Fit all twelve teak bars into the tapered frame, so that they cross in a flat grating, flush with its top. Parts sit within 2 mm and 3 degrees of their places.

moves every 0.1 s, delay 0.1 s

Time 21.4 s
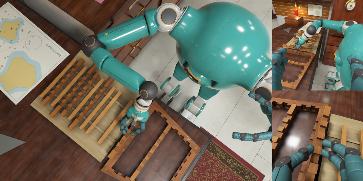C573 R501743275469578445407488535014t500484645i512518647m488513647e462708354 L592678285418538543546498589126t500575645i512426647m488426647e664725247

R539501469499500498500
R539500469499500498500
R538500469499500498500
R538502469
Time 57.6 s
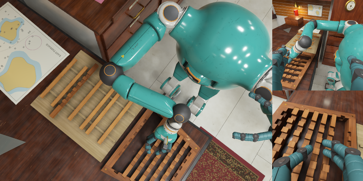C573 R519744262463576447408480535020t500481646i512518647m488519647e476701332 L592678285418538543546498589126t500575645i512426647m488426647e664725247

R459500532
R460500532500500499500
R459500532
R459500531
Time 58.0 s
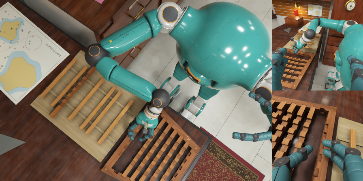C573 R501744276464577447408481534020t500481646i512518647m488519647e462700352 L592678285418538543546498589126t500575645i512426647m488426647e664725247

R459500531
R460500531500501499500
R459500532
R459500532
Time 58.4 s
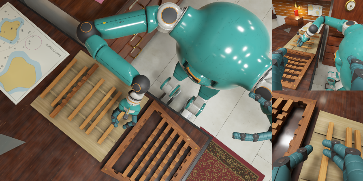C573 R483744289465577447408482535020t500481646i512518647m488519647e454696377 L592678285418538543546498589126t500575645i512426647m488426647e664725247

R460500531499500500500e499481558
R460500531
R459499532500500499500
R459499532500500499500
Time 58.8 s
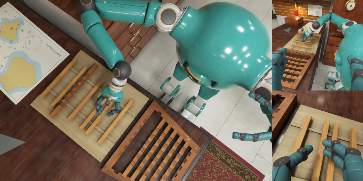C573 R463743304465577446408483535020t500481646i512518647m488519647e455688402 L592678285418538543546498589126t500575645i512426647m488426647e664725247

R458500531
R459501531
R459501532
R460502531499500499500
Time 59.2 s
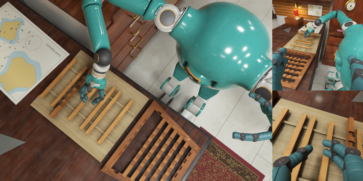C573 R447744316465577446408483535020t500481646i512518647m488519647e462679420 L592678285418538543546498589126t500575645i512426647m488426647e664725247

R462503529
R467504525
R475506520
R483508513
